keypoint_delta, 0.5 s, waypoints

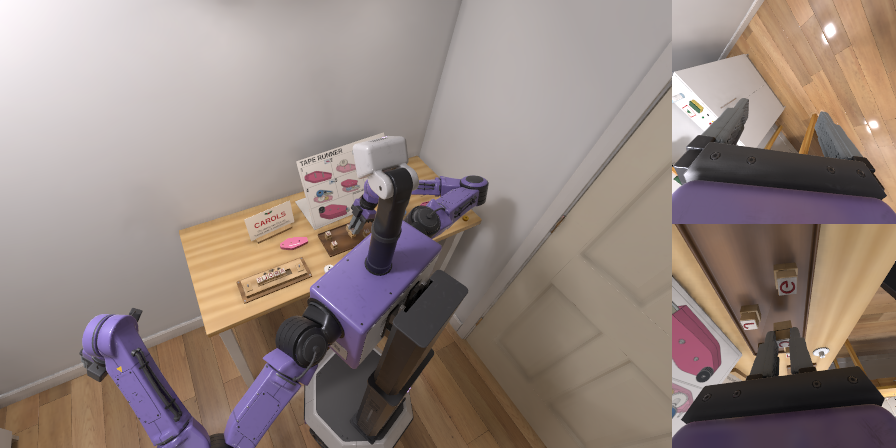R 113 1076 893, -33 92 -21, 53 0 -84, 19. L -494 857 261, -40 91 -5, 86 36 -36, 94. Base. Camera 1142, 3 76 65, 100 -4 0

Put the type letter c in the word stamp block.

R494467497518505492497505524 L500500500 B500500500
